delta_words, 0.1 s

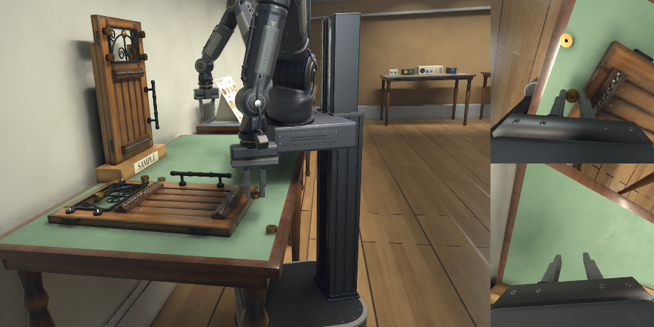R -188 252 1846, 0 100 0, 95 0 31, 42. L 12 322 910, 0 100 0, -99 0 -12, 24. Base. Camera 385, -1 26 97, 100 4 0

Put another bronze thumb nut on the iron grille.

R right 0 tipaway 0 L left 54 up 5 ccw 1 close 7 B500500500
